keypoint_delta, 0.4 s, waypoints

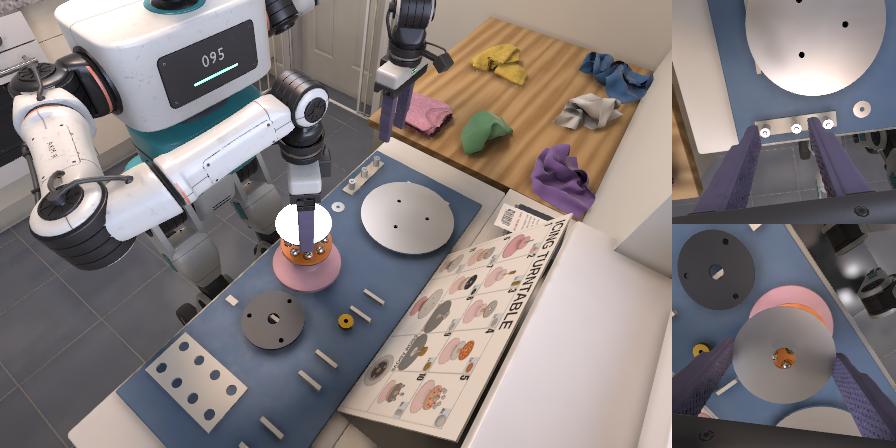R -36 572 460, 0 100 -1, -13 1 99, 102. L 148 560 722, 0 100 0, -61 0 -80, 50. Base. Camera 746, 3 78 62, 100 -4 0

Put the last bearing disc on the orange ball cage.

R502541513500501510502499491 L500500500500499500500499500
